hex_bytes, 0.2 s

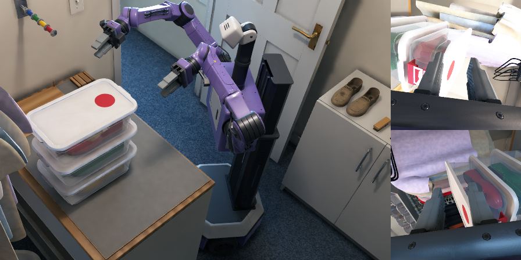R -267 997 1337, -53 24 -81, 13 97 20, 36. L -5 994 1138, -68 30 -67, -21 -95 -21, 36. Base. Camera 2204, 8 72 69, 99 -11 0

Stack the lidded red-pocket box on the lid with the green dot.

done
